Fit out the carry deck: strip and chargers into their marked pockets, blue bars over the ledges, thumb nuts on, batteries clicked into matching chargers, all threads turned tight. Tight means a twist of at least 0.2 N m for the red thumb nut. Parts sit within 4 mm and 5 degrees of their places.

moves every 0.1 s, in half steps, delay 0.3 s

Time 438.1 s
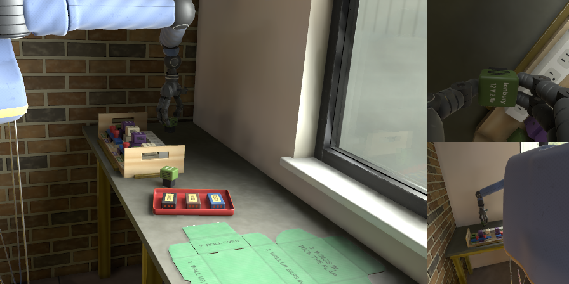C516 R462629781500600500445500416048t500465676i515535678m485535678e473507678

R427468517498464499500
R427468517498464499500
R424468517500464500500
R427468517500464500500e470476531
R427468517500464500500e465474535
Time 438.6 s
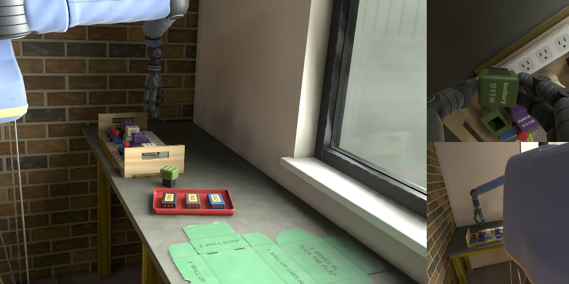C516 R443621786501600500477500403048t500465676i515535678m485535678e467500685

R428474515500466500500e465480535
R425482515500464500500e461482537
R427494517500464500500e461492537
R435524515500470500500
R448548513500476500500
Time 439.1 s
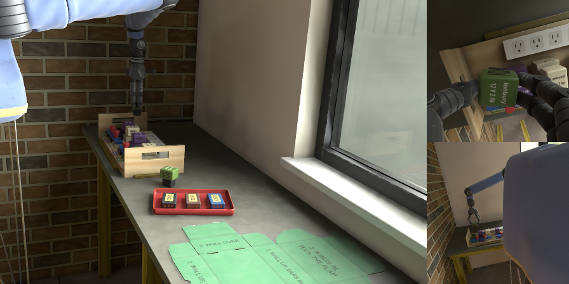C516 R425615790502600500508500400048t500465676i515535678m485535678e459492693

R470552507500486500500
R487540502500490500500
R497520498500472500500
R497502498500448500500
R496494500500426500500
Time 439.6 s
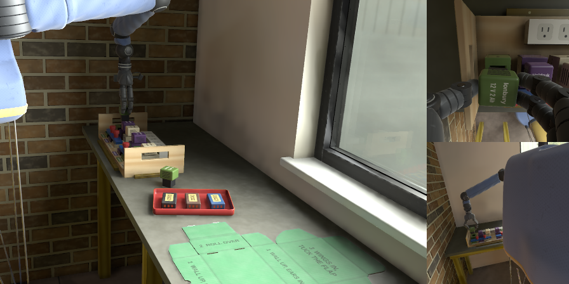C516 R410624794502600500534499406048t500465676i515535678m485535678e450495702

R496496500500408500500
R496496500500402500500e473458514
R497496501500400500500
R497494501500400500500
R497496498498404499500
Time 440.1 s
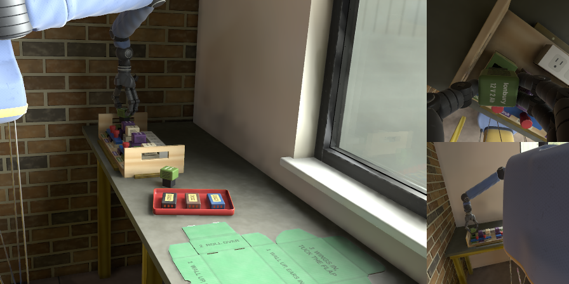C516 R410626794502600500584499446048t500465676i515535678m485535678e448491703

R498496499498418499500
R498496499500436500500
R498496499500466500500
R498496499500490500500
hold
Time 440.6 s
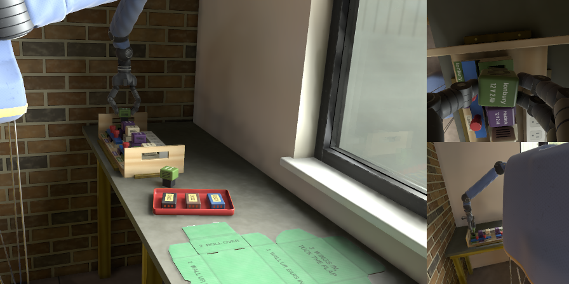C516 R410626794502600500596498529048t500465676i515535678m485535678e440479706

hold
R496508500
R494518499498500499500
R496520500
R497516501
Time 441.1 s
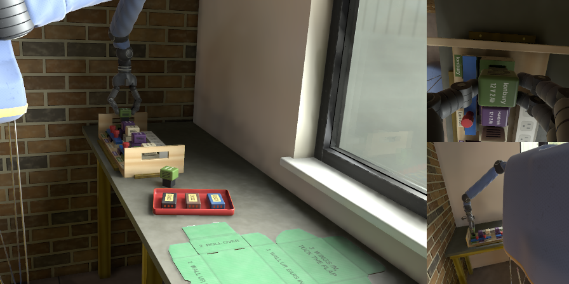C516 R410626794501600500592499539048t500465676i515535678m485535678e439477706

R496514500
R497514498
R497514498
R496514500
R497516501
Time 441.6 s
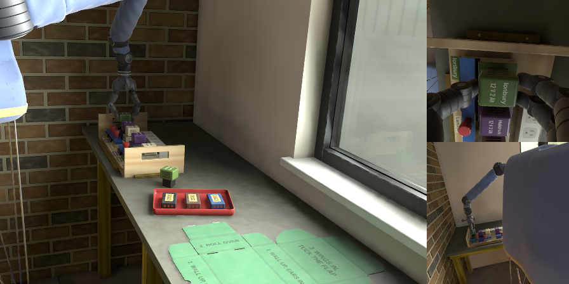C516 R410632794502600499592499539048t500465676i515535678m485535678e438481708

R497516501
R497518498
R498522499
R498524499
R498522499
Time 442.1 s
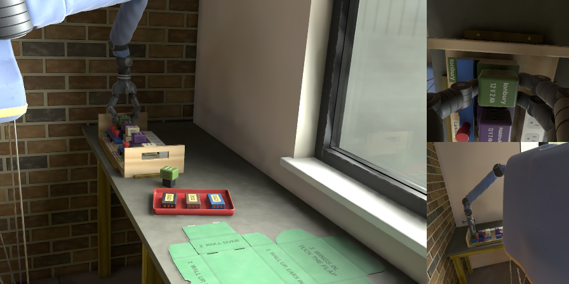C516 R410636794502600500592498539047t500465676i515535678m485535678e438484709

R498522499
hold
hold
R498512499
R498502499
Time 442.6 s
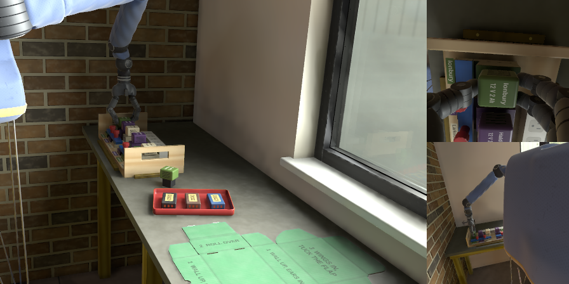C516 R410637794502600500592498539047t500465676i515535677m485534677e438486710

R498498499
R498494499
hold
R498494499501500498500
hold
hold
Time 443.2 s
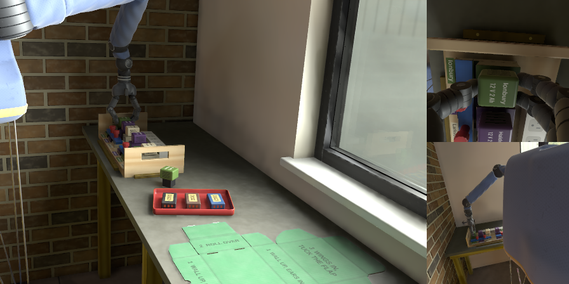C516 R410637794502600499592499539047t500464676i515534677m485534678e438485710

R498496499t500515496i500488497m500488497
Rt500499500i500499500m500499500
Rt500499500i500501500m500501500
Rt500498500i500503500m500503500
Rt500498500i500504500m500504500
Rt500495500i500506500m500506500
Rt500494500
Rt500496500
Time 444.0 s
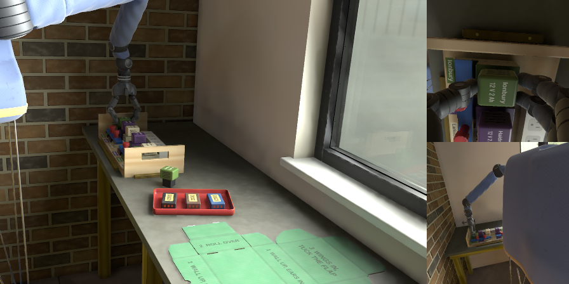C516 R410637794502600500592498539052t500461676i515536678m485536678e438485710

hold
hold
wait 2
R496476500t500499500i500501500m500502500
R498454496
R507436481500504500500
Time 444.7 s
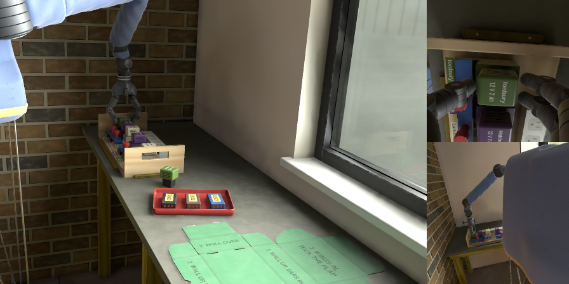C516 R410637793502600500592498539063t500456676i515542678m485542678e438485710

R515432460500508500500i500501500
R530448434500512500500
R538474413499514502500
R543488407499516502500
R543496407497516501500
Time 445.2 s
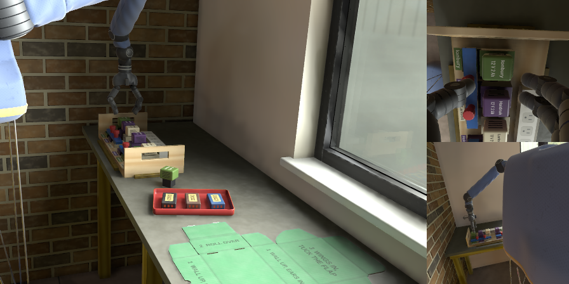C516 R413623787503600500594497535065t500455676i515543678m485543678e442475703

R542498408497516501500
R540496407500516500500e553490432
R540496407500516500500
R541498405497516501500
R543498407497516501500
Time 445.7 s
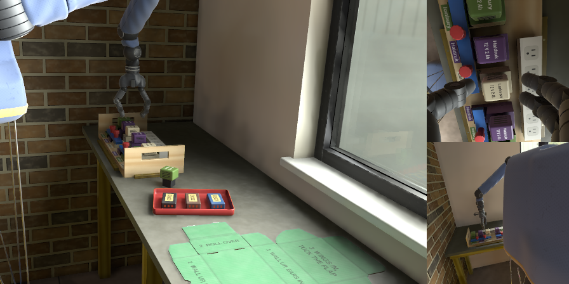C516 R425621762502600500598498520065t500455676i515543678m485543678e459470684

R543496407500516500500
R543496407500516500500e544496416
R540498407498516499500e538494418
R540498407497516501500e538500413
R543496407499516502500e538506406
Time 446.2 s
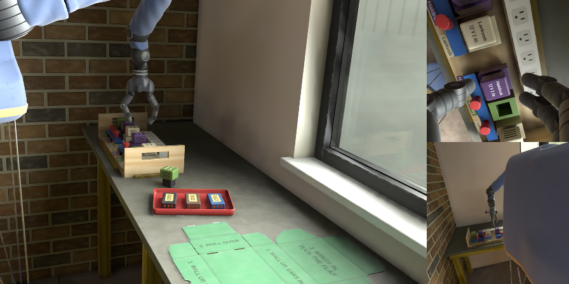C516 R438621735501600501600498505065t500455676i515543678m485543678e474467661

R542496408500516500500e535504404
R541498405498516499500e530506404
R542496408498516499500e526506399
R542496408500516500500e522506394
R542496408500516500500e519508392
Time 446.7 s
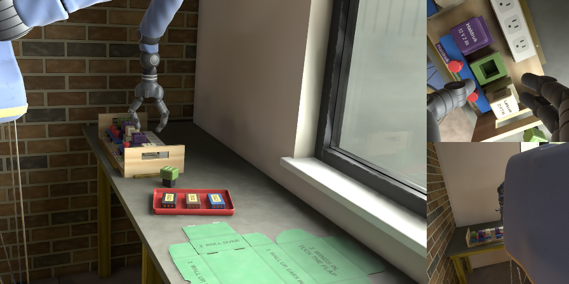C516 R449621712501600500600499491065t500455676i515543678m485543678e484466635

R542496408497516501500e516514393
R541498405497516501500e511514390
R543498407500516500500e504514385
R542502408500516500500e503528380
R538512411498516499500e504554381
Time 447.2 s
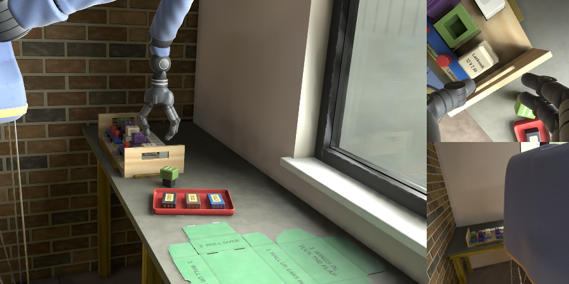C516 R461621685500600500597500475065t500455676i515543678m485543678e490467605

R534530420498514499500e507588385
R528546438498512499500e508608397
R517548461e507592439
R505538484498502499500e506562475
R498520499e503534490
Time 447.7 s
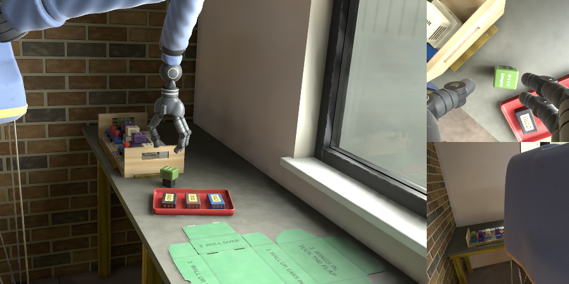C516 R473626659500600501592501460065t500455676i515543678m485543678e491479571

hold
hold
hold
R498512499e501524494
R498530499500502500500e504542493
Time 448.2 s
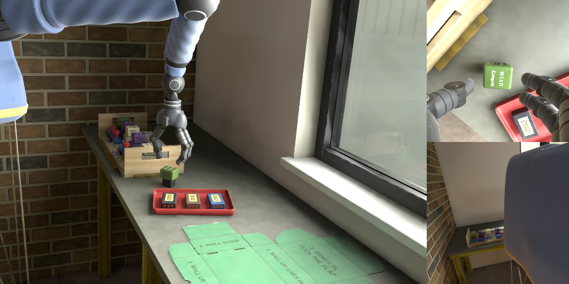C516 R475633656500600500591500458066t500455676i515543678m485543678e492494563

R498540499e504550493
R498542499e503552495
R496534500501500498500e501544494
R496520500e499534490
R496514500e498528487
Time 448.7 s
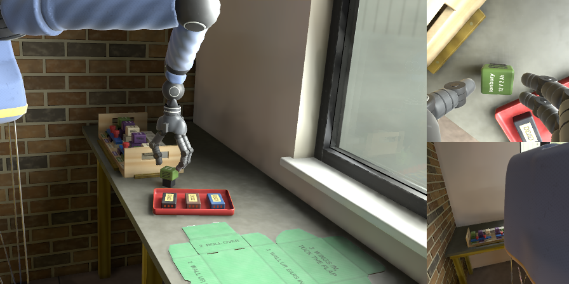C516 R475640655500600500591500458066t500455676i515543678m485543678e493500563

R498512499e499520490
R497506501e499514497
R497500501
hold
hold
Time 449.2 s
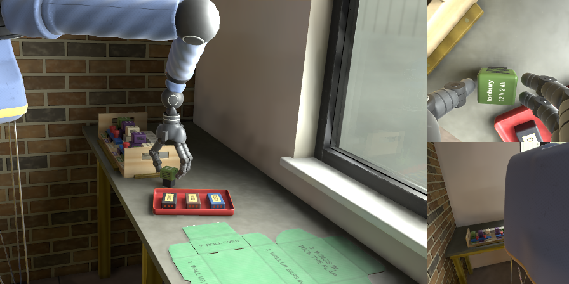C516 R475646655500600500591500458066t500455676i515543678m485543678e493509562

Rt500504500i500496500m500496500
Rt500505500i500495500m500495500
Re498516492
Rt500505500i500495500m500495500
Rt500505500i500495500m500495500
Ri500495500m500495500
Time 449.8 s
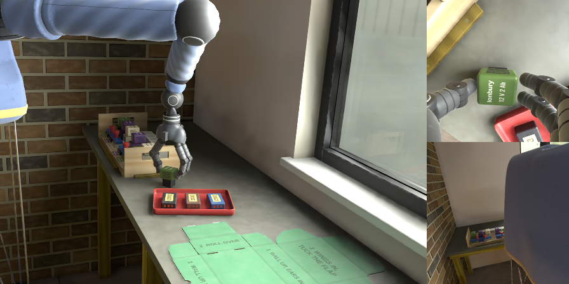C516 R475646655500600500591500458059t500459676i515540678m485540678e493509562

Rt500499500i500495500m500495500
Rt500505499i500497499m500497499
Rt500517496i500489498m500489498
Rt500529491i500482495m500482495
R497492501t500530490i500479494m500479494
R497474501t500530490i500477494m500477494
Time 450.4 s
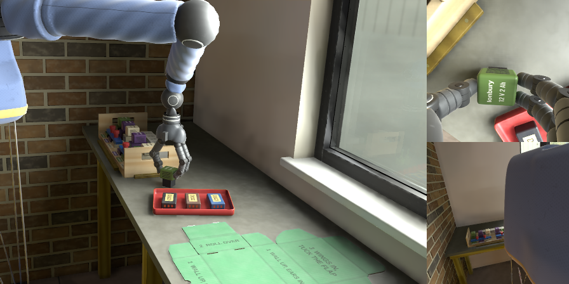C516 R475646655500600500591500458052t500461677i515535678m485535678e493511561

R496450500
R493420503500504500500
R491402511500508500500i500476493
R484396526498514499500e500458507
R477400538497520501500e505454526
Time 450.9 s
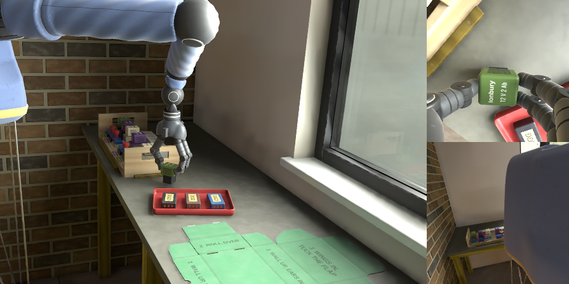C516 R475641655500600500591500458048t500465676i515535678m485535678e493509559

R471416552497528501500e510460546
R465436558497534501500e511468558
R462456563499536502500e511468567
R462472563499538502500e509466573
R463482562500538500500e508474572
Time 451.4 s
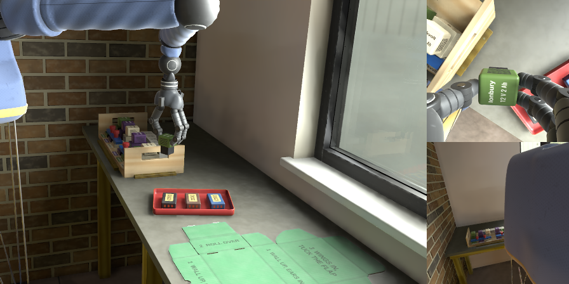C516 R471616663500600500582500443048t500465676i515535678m485535678e493499563

R463484562500536500500e505482573
R463484562499536502500e500466577
R463484562500538500500e496464580
R463484562500536500500e497478571
R461486561500536500500e497490566
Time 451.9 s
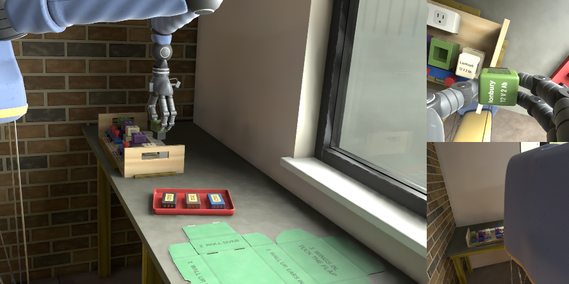C516 R461609680500600499557499418048t500465676i515535678m485535678e495490585

R463490562500538500500e497498566
R463496562500536500500e496502568
R463514562500536500500e497514571
R465532558500536500500e496524568
R471558548502528501500e497540559
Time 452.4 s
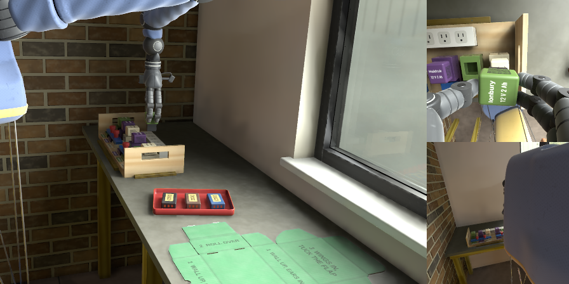C516 R452606698500600499524499403048t500465676i515535678m485535678e494483608

R479576531502520501500
R486566515500512500500
R495546504501508498500
R496522500501522498500
R497504498501546498500
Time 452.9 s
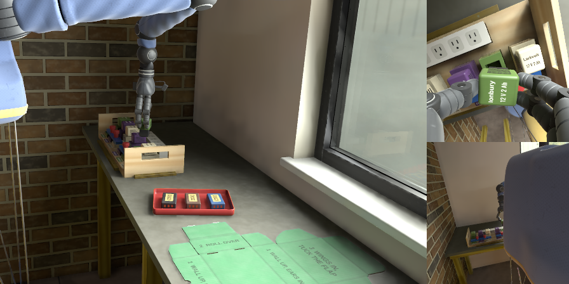C516 R444619712499600498495498400048t500465676i515535678m485535678e493491627

R497494501500568500500e505512489
R497496501500582500500
R497498501498588499500
R497498498498586499500e502516497
R497494501499574497500
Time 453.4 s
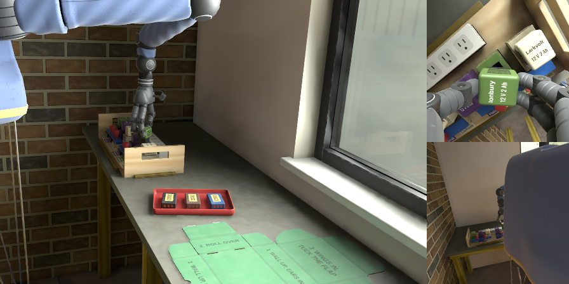C516 R444626713499600499469498405048t500465676i515535678m485535678e494497628

R497496501498558499500
R497498498500532500500
hold
hold
R497496501498500499500
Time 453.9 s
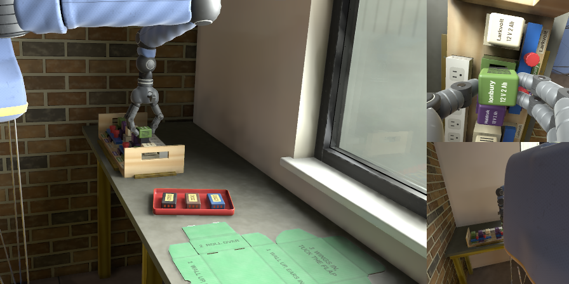C516 R443626713499600498410498457048t500465676i515535678m485535678e494501628

hold
R497496501500500500500
R497498501
R497506501
R496514502
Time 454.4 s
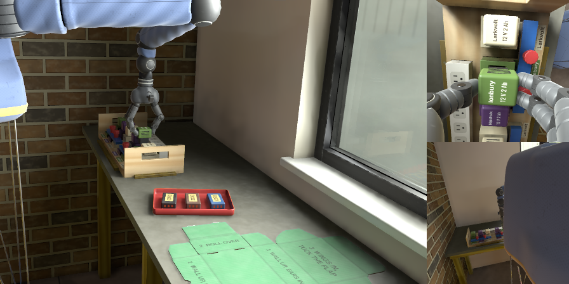C516 R444626713499600498408499462048t500465676i515535678m485535678e494501628

R496516502
R497516501
R496514500
R496514500
R498514499
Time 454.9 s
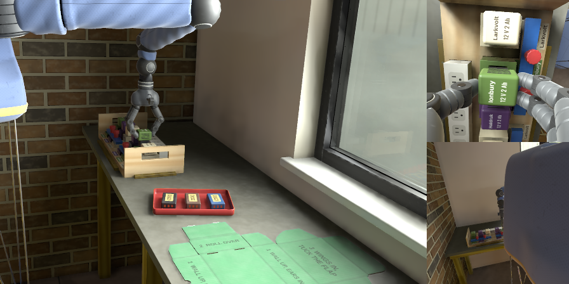C516 R444629713499600498408498461048t500465676i515535678m485535678e495503628

R498514499
R496514500e502510497
R496516500e501510498
R497516498e501512498
R498520499e501512503
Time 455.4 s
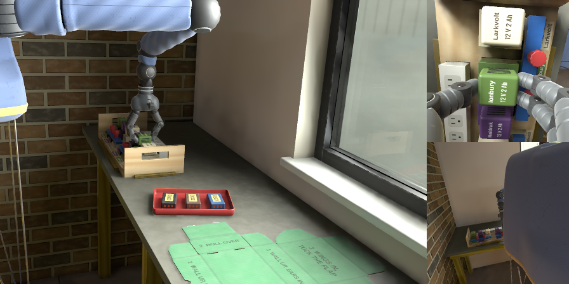C516 R444634713499600499408498461048t500465676i515535678m485535678e495506629

R498520499
R497520498
R497516498
hold
hold
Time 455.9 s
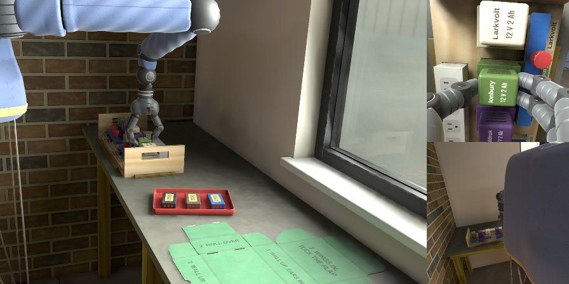C516 R444637713499600499408498461047t500465676i515535678m485535678e494508630

R498508499
R497500498
R497496498
R498492499
hold
hold
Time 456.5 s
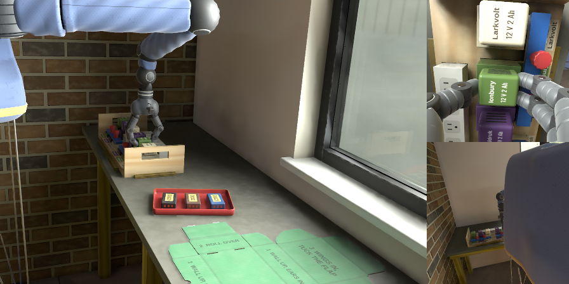C516 R444637713499600499408498461047t500465676i515535678m485535678e494508630

R496494500t500515496i500488497m500488497
Rt500501500i500500501m500500501
Rt500499500i500502500m500502500
Rt500498500i500503500m500503500
Rt500497499i500504499m500504499
Rt500495500i500505500m500505500
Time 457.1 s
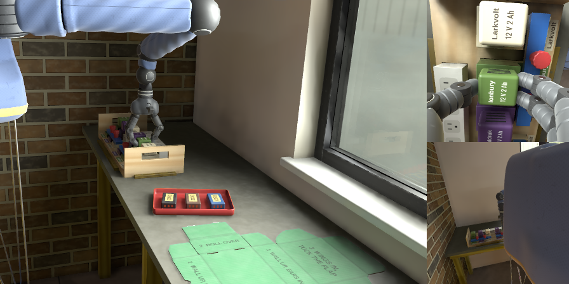C516 R443637713499600499408498461050t500463676i515536678m485536679e494508630

Rt500494500
Rt500496500m500503500
Rt500498500
Ri500501500
R498488499
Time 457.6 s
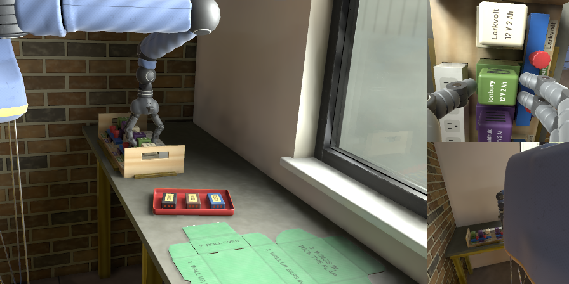C516 R443637713499600499408498461062t500457676i515541678m485541678e494507630

R498470499
R497446501
R496426500e500458484
R496416500e497434486
R496414500e492418490
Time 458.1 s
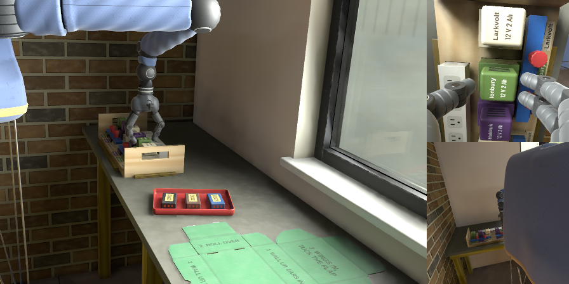C516 R444634713499600499408499461064t500456676i515542678m485543678e495506629

R497426501e492432490
R497446501e495460490
R498468499
R500486500
R497496501
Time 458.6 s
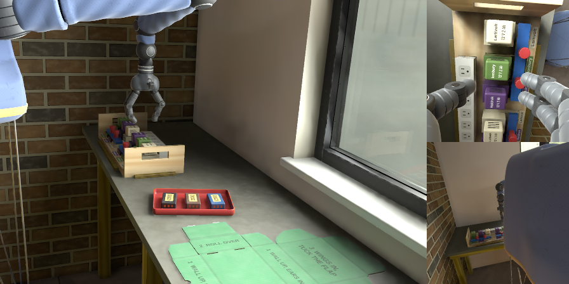C516 R443612713499600499408499461064t500456676i515542678m485543678e493488626

hold
hold
hold
hold
hold
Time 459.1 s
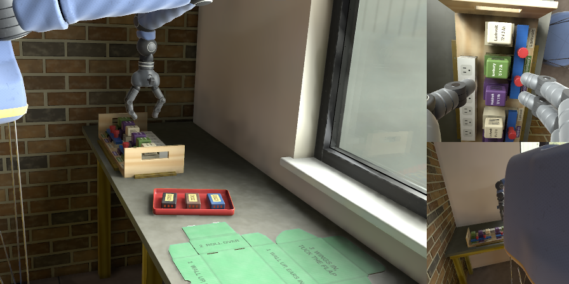C516 R444609713499600499408498462064t500456676i515542678m485543678e492486626

hold
hold
hold
hold
hold
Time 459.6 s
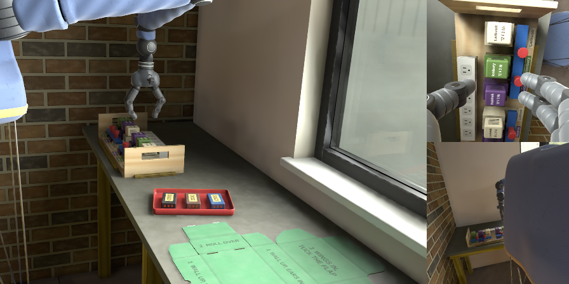C516 R444609713499600499408498461064t500456676i515542678m485543678e492486626

hold
hold
hold
hold
hold
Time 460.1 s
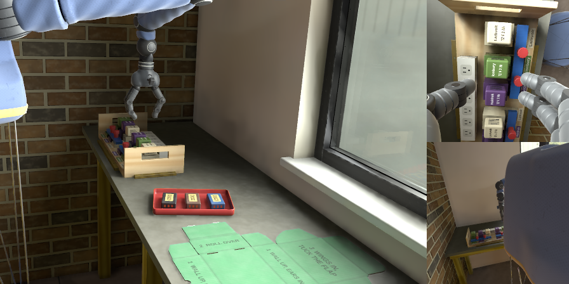C516 R444609713499600499408498461064t500456676i515542678m485543678e492486626

done
